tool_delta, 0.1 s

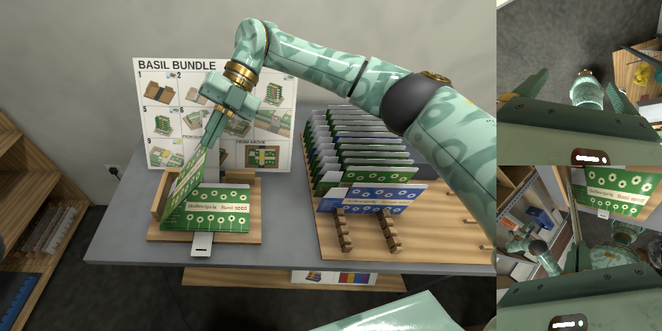R -80 321 334, -47 64 -61, 82 57 -2, 2. L -630 434 12, 6 100 -4, 55 0 84, 110. Base. Head -15 50. Camera 536, 0 77 64, 100 0 0

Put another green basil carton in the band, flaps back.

R509502509500500500498 L500500500 B500500500 E501500
